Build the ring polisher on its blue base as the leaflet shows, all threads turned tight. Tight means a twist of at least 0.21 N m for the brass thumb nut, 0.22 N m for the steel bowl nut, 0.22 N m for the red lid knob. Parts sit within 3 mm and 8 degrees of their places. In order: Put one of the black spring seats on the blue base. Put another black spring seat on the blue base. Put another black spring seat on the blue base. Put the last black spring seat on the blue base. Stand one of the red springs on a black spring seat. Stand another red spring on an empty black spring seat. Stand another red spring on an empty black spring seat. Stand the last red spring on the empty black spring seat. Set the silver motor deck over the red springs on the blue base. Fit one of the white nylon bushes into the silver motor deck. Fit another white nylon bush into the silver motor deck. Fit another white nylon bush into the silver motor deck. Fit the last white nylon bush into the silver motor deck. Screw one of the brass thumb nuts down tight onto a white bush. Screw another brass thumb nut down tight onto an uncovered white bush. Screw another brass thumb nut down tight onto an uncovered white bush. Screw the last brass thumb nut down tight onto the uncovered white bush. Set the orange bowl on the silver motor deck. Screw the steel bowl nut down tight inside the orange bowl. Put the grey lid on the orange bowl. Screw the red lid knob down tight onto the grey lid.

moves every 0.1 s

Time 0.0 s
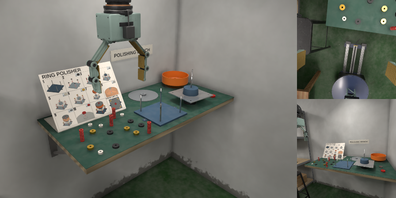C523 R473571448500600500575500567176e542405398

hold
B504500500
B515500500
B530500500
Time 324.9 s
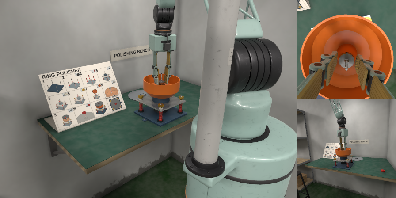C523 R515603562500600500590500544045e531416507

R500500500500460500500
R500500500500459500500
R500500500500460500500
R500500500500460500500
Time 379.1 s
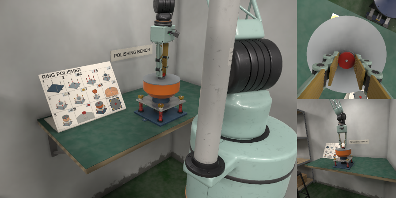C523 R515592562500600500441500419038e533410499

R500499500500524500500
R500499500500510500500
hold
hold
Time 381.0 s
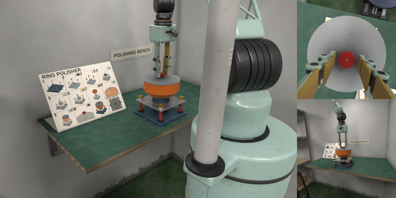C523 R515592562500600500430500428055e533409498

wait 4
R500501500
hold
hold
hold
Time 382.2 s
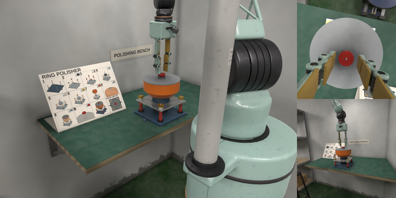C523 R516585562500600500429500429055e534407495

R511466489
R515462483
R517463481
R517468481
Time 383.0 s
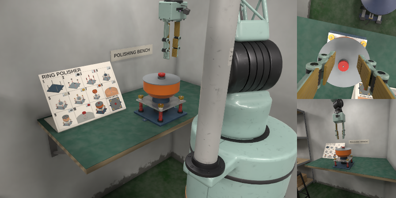C523 R525565551500600501429500429055e544393472

hold
hold
hold
hold
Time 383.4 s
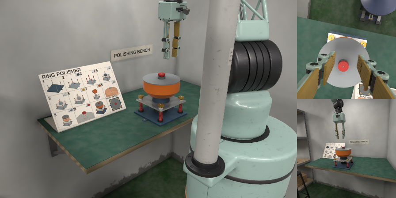C523 R525564551500600500429500429055e544393473

hold
hold
hold
hold
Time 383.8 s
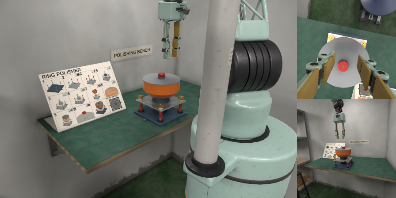C523 R525565551500600500429500429055e544394473

hold
hold
hold
hold
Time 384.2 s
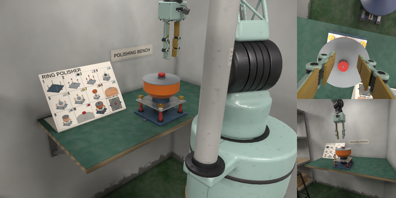C523 R525565551500600500429500429055e544394473

done
